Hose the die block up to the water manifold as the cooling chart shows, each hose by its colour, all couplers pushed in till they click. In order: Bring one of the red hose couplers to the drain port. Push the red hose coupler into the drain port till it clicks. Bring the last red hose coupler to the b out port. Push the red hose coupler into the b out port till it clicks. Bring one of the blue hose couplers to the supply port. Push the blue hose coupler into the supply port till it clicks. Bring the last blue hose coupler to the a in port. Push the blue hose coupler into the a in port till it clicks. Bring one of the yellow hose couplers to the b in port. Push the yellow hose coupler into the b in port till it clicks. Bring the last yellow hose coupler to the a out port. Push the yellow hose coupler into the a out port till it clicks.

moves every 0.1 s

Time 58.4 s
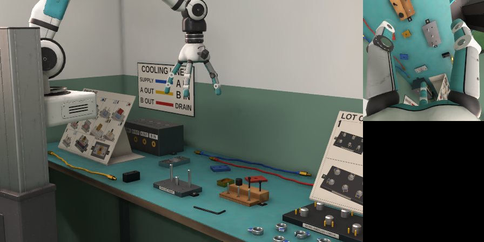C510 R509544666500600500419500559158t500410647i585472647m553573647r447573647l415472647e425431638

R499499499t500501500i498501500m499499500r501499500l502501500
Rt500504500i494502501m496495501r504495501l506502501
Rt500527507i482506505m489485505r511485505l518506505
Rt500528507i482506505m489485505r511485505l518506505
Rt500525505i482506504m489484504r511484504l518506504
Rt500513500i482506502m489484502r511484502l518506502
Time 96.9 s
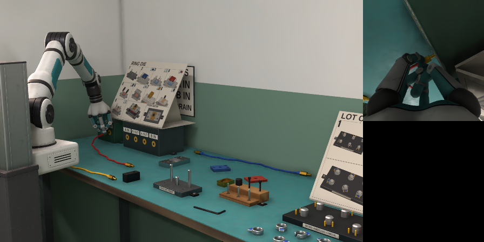C510 R404615846518598506571491430002t500491644i478507586m498496629r496513645l514506610e381509750

hold
R500497499502500498500
R500496499504500496500
R500496500504500496500
R501497500503500496500
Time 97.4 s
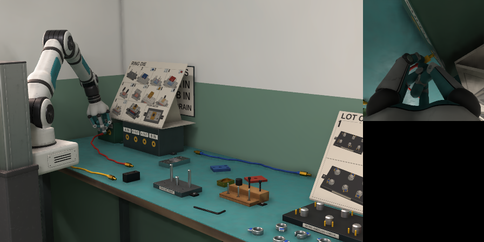C510 R404614846522597510571491430002t500491644i478507586m497496629r495513645l514506610e380508749

R503497501502500497500
R505498502
R506498503
R506499503
hold
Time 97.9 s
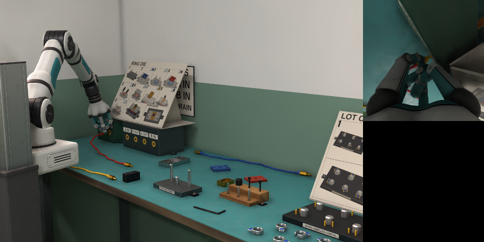C510 R405614847524596511571490430003t500491645i478507586m497496629r492512645l514506610e380508749

hold
R503497500t500508494m493491487l506501486
R503496501t500510493
R505497502t500512492
R506498503t500515490
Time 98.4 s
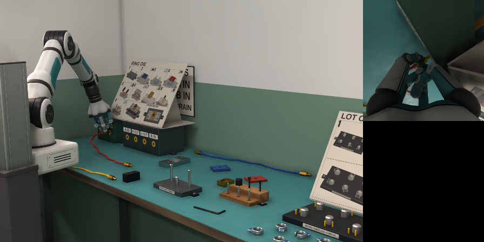C510 R406613848524596511571490430003t500490645i478507585m497496629r492512645l514506610e380508749

R506498503
Rt500515491m495490487
hold
hold
Rt500487502m499500500r495506500
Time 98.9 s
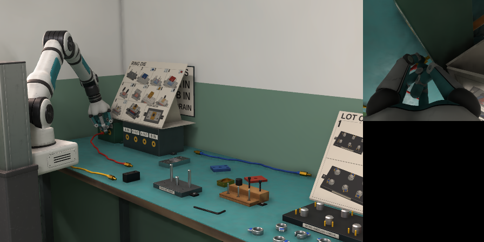C510 R406613848525596512570491430003t500492645i478507585m496497629r492513645l514506610e380508749

Rt500486503
Rt500486503r494505500
Rt500486502m502499499r494507501
Rt500492500r497504501
Rt500497499r499502501
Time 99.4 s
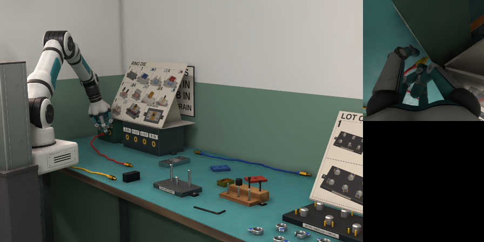C510 R406613848525596512570490430024t500472647i478507585m493498630r485521646l514506610e380508750

Rt500503498
Rt500505497
Rt500505497
Rt500504497
hold
hold
